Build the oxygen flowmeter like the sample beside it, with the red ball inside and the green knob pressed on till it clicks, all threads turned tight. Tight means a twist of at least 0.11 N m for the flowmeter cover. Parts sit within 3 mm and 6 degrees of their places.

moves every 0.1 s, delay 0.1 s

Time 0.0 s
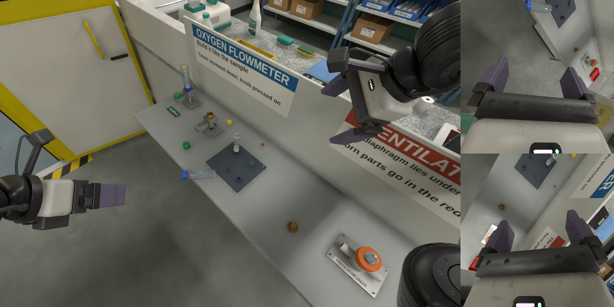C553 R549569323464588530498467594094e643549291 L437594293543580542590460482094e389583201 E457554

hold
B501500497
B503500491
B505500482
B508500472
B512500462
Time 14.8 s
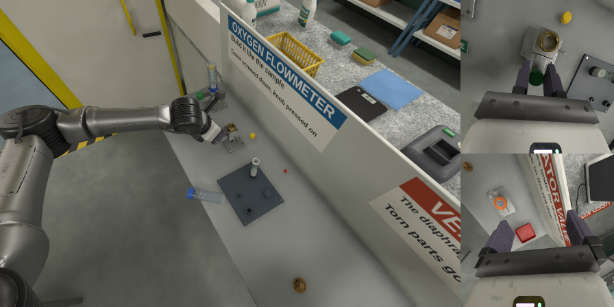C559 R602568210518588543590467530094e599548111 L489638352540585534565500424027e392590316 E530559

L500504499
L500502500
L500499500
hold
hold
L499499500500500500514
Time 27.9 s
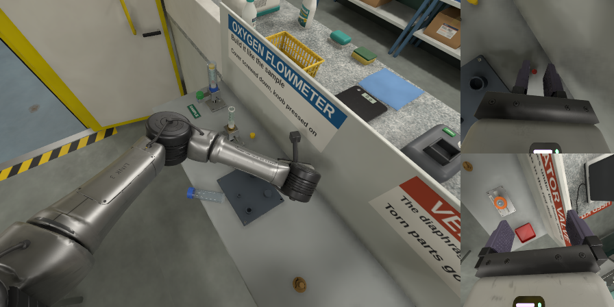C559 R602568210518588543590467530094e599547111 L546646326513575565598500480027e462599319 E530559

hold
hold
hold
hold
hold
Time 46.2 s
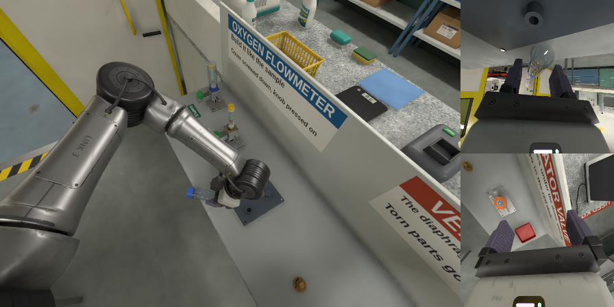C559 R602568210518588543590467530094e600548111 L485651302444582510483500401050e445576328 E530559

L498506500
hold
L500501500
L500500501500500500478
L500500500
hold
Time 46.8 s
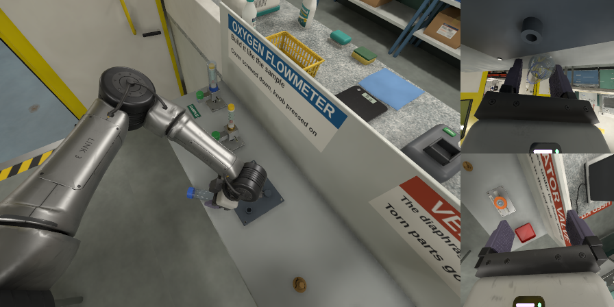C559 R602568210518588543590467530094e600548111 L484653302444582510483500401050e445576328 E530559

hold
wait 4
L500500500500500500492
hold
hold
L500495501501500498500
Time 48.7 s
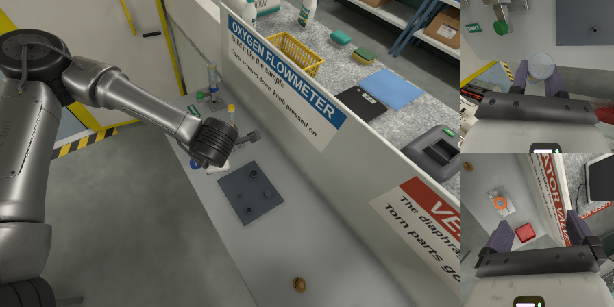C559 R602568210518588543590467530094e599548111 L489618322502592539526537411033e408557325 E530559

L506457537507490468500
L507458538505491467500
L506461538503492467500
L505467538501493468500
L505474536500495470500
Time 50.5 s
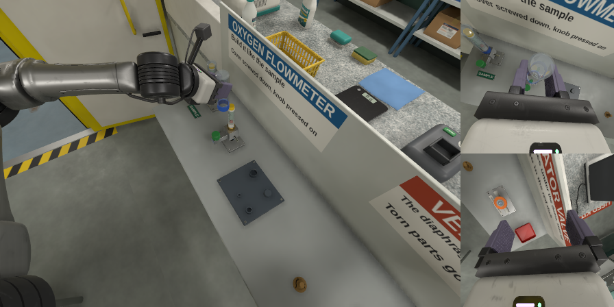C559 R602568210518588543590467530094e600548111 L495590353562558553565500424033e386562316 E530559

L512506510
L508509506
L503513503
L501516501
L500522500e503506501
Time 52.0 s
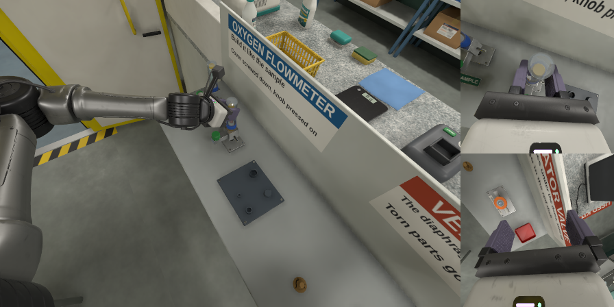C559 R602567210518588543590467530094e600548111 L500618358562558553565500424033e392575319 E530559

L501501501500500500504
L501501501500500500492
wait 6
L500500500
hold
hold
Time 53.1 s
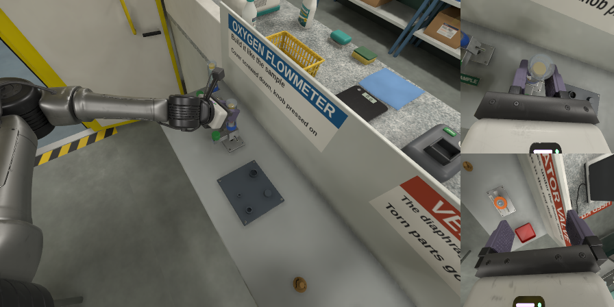C559 R602567210518588543590467530094e600548111 L500618358562558553565500424033e392575319 E530559

hold
L501500500500500500514
hold
hold
hold
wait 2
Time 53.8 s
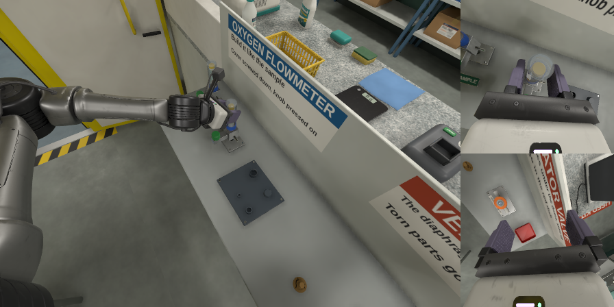C559 R602567210518588543590467530094e600548111 L501618357562558553565500424047e393575319 E530559

L499500501499499501500
L500500501496497504500
L501499502492493509500
L502498503486489514500
L501497503482487517500
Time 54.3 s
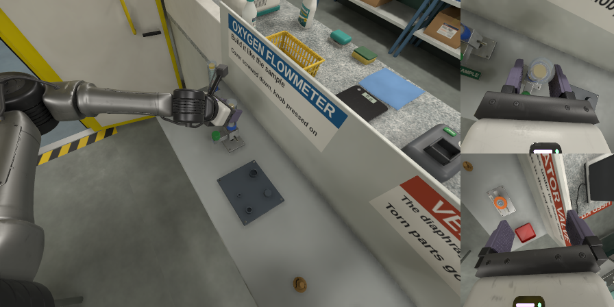C559 R602567210518588543590467530094e600548112 L501618358550571551572499431047e398572322 E530559

L501497502479486517500
L500497500478485517500e534481510
L500497499477485516500
L500497498476485514500
L499499496476486512500
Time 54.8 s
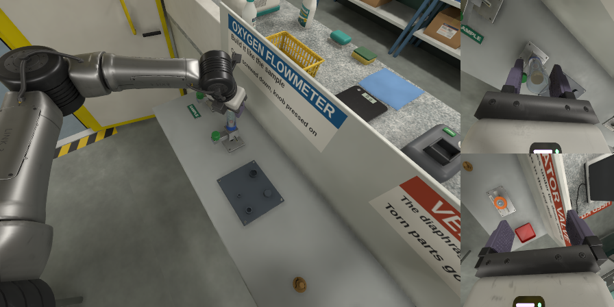C559 R602567210518588543590467530094e600548111 L501616359517594528587499450047e412565326 E530559

L498500496478487511500
L498501497484490508500
L499501498490494504500
hold
hold
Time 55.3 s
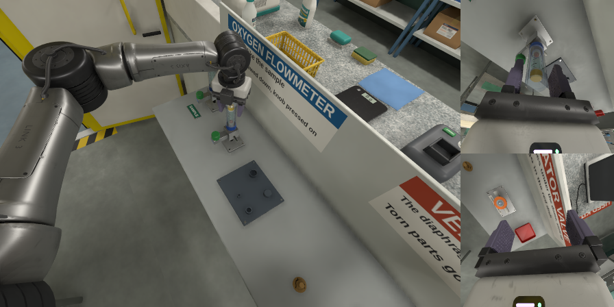C559 R602567210518588543590467530094e600548111 L500616357500600500594499467047e424564328 E530559

hold
L500499500
L499499500500500500481
hold
hold
hold
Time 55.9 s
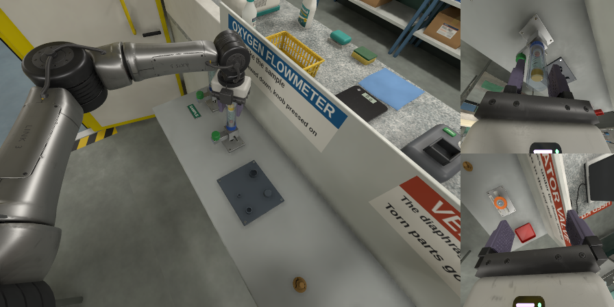C559 R602567210518588543590467530094e600548111 L500616357500600500594499467038e423564328 E530559

hold
hold
L500500500500500500492
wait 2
L500500500500521500500
L500500500500542500500
L500500500500551500500
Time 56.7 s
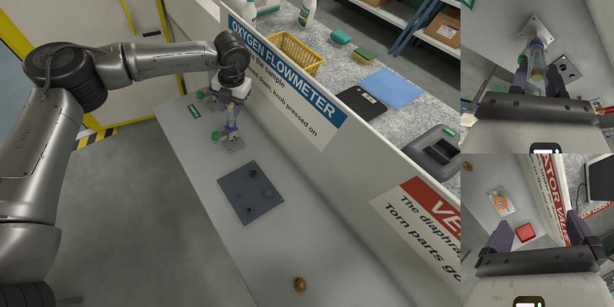C559 R602567210518588543590467530094e600548111 L500616357500600500580499440033e423564328 E530559

L500500500500551500500e501497500
L500500500500552500500
L500501500500552500500
L500500500500551500500
L500500500500551500500
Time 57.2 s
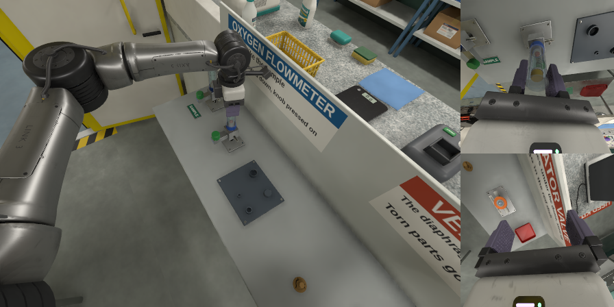C559 R602567210518588543590467530094e600548111 L500616357500600499507499400033e424564328 E530559

L500500500500552500500
L500500500500552500500
L500500500500552500500
L500500500500552500500
L500500500500551499500e500497500
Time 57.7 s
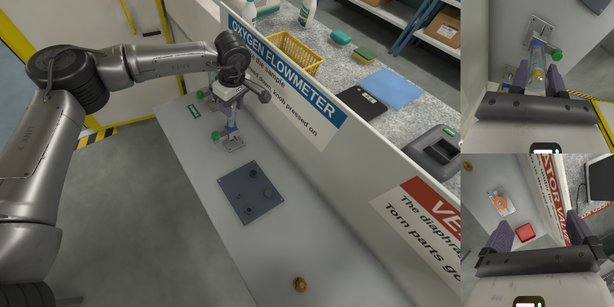C559 R602567210518588543590467530094e600548111 L500616357500600500417500444033e424565328 E530559

L500500500500551499500
L500500500500552500500
L500500500500552500500
L500500500500552499500
L500500500500552499500
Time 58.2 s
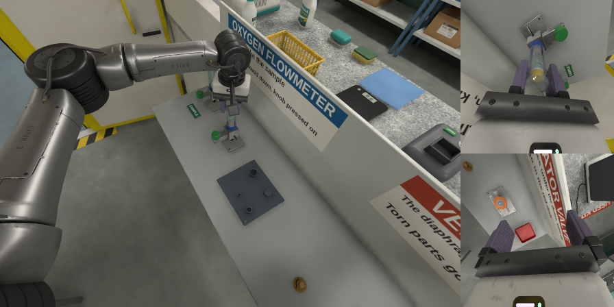C559 R602567210518588543590467530094e600548112 L500616357500600500406500534033e423565328 E530559

L500500500500552500500
L500500500500548500510
L500500500500533500509
L500500500500517500500
hold
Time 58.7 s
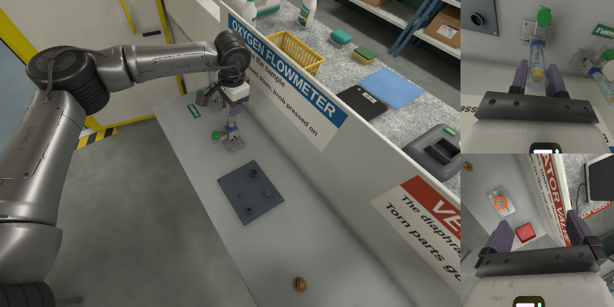C559 R602567210518588543590467530094e600548112 L500616357500600500450500587042e423566328 E530559

hold
hold
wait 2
L500501500500479500500e500497500
L500501500500457500500
L500500500500448499500
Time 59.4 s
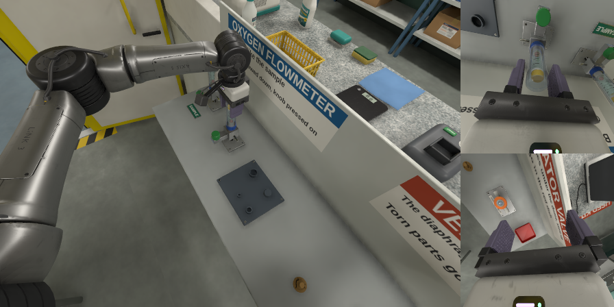C559 R602568210518588543590467530094e600547111 L500617357500600500434500575042e424566328 E530559

L500500500500447500500
L499500501500447500500
L500500501500448500500e501498500
L500500500500447500500
L500499499500447500500
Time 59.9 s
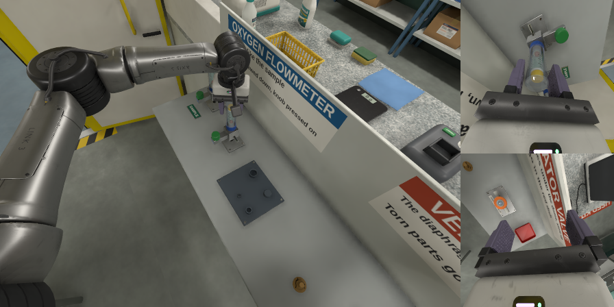C559 R602568210518588543590467530094e600548111 L500617357500600500400500498042e423566328 E530559

L500500499500447500500
L500501500500448500500e501496500
L500500500500448500500
L500499500500447500500
L500500500500447500500
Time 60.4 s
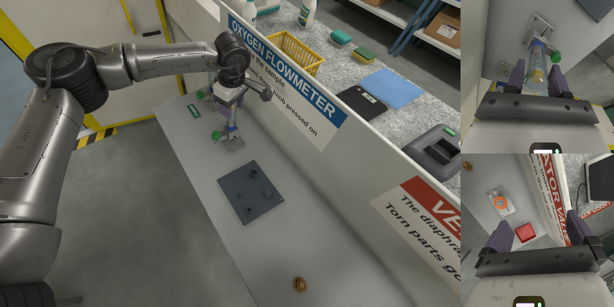C559 R602567210518588543590467530094e600548112 L500616357500600500454500411042e424564328 E530559

L500500500500448500500
L500500500500448500500
L500500500500447500500
L500500500500447500500
L500500500500447500500e500497500
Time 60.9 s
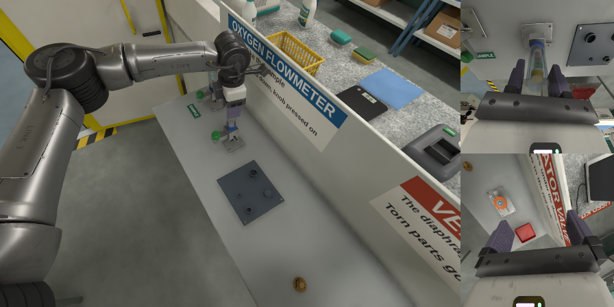C559 R602567210518588543590467530094e600548112 L500616357500600499547499412042e424565328 E530559

L500500500500448500500
L500500500500448500500
L500500500500447500500
L500500500500447500500
L500500500500447500500e501495500
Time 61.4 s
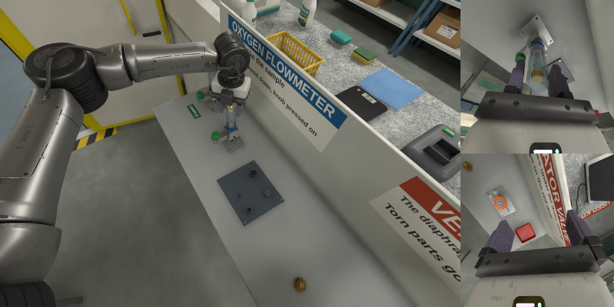C559 R602568210518588543590467530094e600548111 L500617357500600499598499479042e423564328 E530559

L500500500500448501500
L500499500500447501500
L500500500500447500500
L500500500500448500500
L499501500500451500485
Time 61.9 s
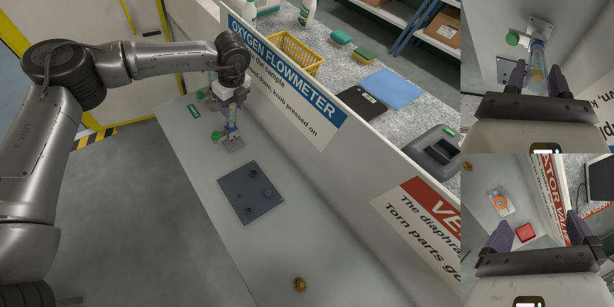C559 R602567210518588543590467530094e600548112 L500616357500600500565500576042e424563328 E530559

L500500500500466500500
L500500500500483500500
L500500500500494500500
hold
hold
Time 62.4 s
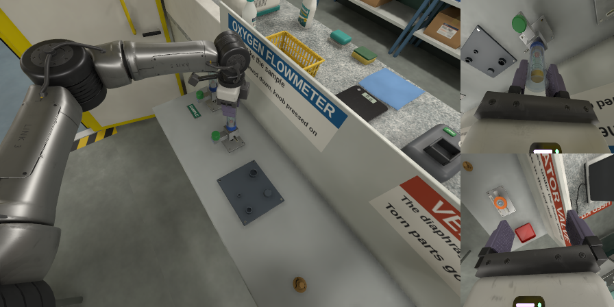C559 R602567210518588543590467530094e600548112 L500616357500600500528500596033e423563328 E530559

hold
L500500500500500500492
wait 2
L500500500500522500500
L500500500500544500500
L500500500500553500500
L500500500500553500500e500500500
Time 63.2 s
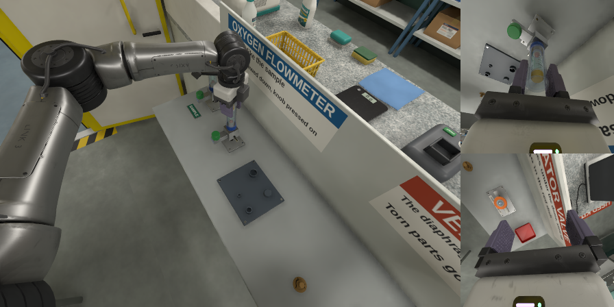C559 R602567210518588543590467530094e600548111 L500616357500600500571500570033e423564328 E530559

L500500500500553500500
L500500500500553500500
L500500500500554500500
L500500500500554500500
L499500500500554500500e500498500
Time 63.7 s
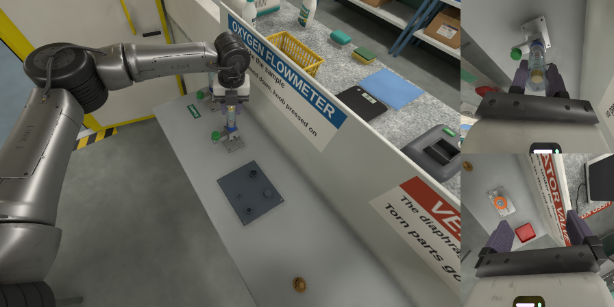C559 R602568210518588543590467530094e600548111 L500617357500600500599500490033e423564328 E530559

L499500500500554500500
L499500500500553500500
L499500500500553500500
L499500500500554500500
L499500500500553500500
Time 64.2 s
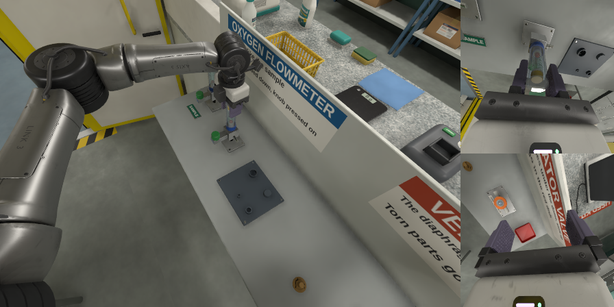C559 R602567210518588543590467530094e600548111 L500617357500600500546500411033e423565328 E530559

L499500500500553500500
L499500500500554500500e500499500
L499500500500554500500
L499500501500553500500
L499500501500553500500
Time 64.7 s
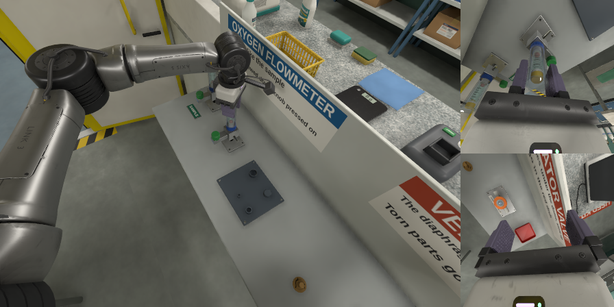C559 R602567210518588543590467530094e600548111 L500617357500600500444500417033e424565328 E530559

L499500501500554500500
L499500501500554500500
L499500501500553500500e500499500
L499500501500553500500
L499500501500554500500
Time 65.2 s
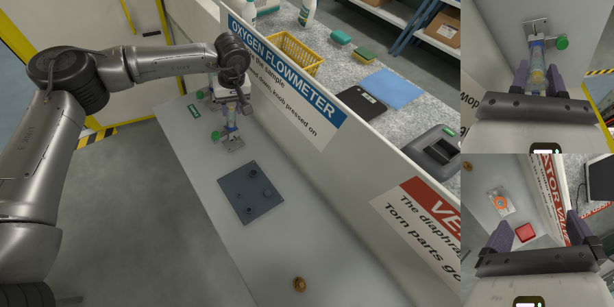C559 R602568210518588543590467530094e600548112 L500617357500600500400500501033e423566328 E530559

L500500501500554500500
L500500501500550500510
L500500501500534500509
L500500501500517500500
hold
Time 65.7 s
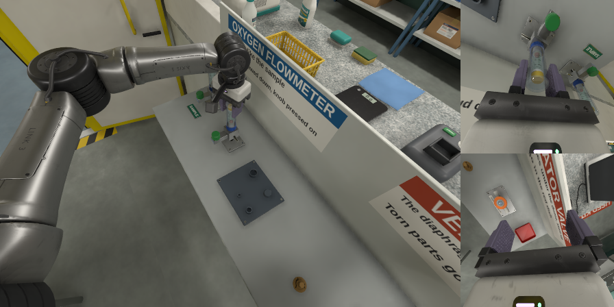C559 R602568210518588543590467530094e600548111 L500617357500600500426500567036e423566328 E530559

hold
L500500500500500500500
hold
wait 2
L500500500500478500500e501496500
L500500499500456500500
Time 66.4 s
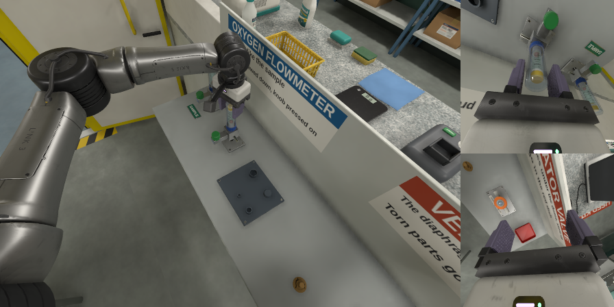C559 R602568210518588543590467530094e600548111 L500617357500600500424500565042e423567328 E530559

L500499499500447500500
L500500500500447500500
L500501500500447500500
L500500500500446500500
L500500500500446500500e501496500
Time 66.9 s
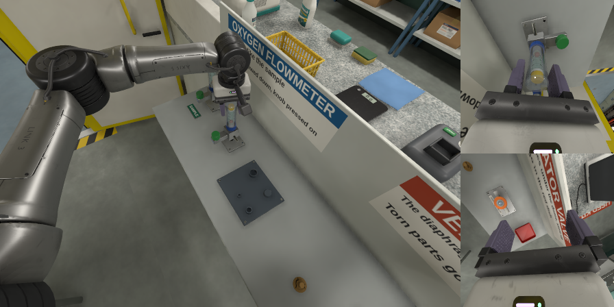C559 R602567210518588543590467530094e600548112 L500617357500600500403500475042e423566328 E530559

L500500500500447500500
L500500500500447500500
L500500500500447499500
L500500500500446500500
L500500500500446500500
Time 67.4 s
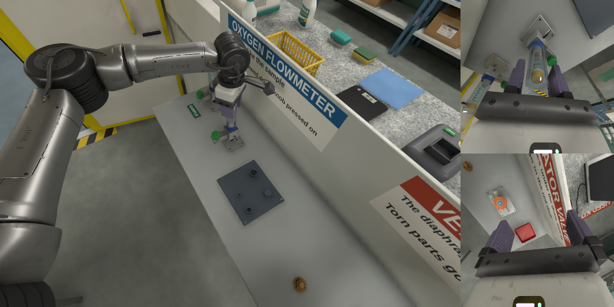C559 R602567210518588543590467530094e600548112 L500617357500600500477500403042e423565328 E530559

L501500500500447500500
L500500500500447500500e500497500
L500500500500447500500
L500499500500446500500
L500500500500446500500
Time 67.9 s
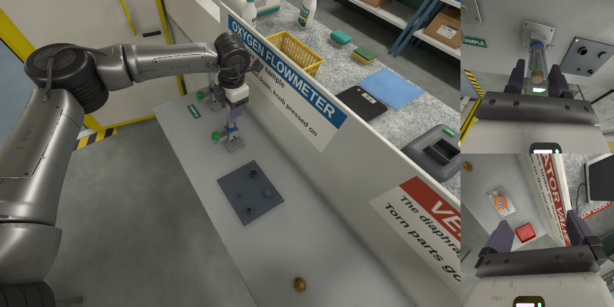C559 R602568210518588543590467530094e600548111 L500617357500600500569500427042e423565328 E530559

L500500500500447500500
L500500500500447500500e501496500
L500500500500446500500
L500500500500446500500
L500500500500446500500
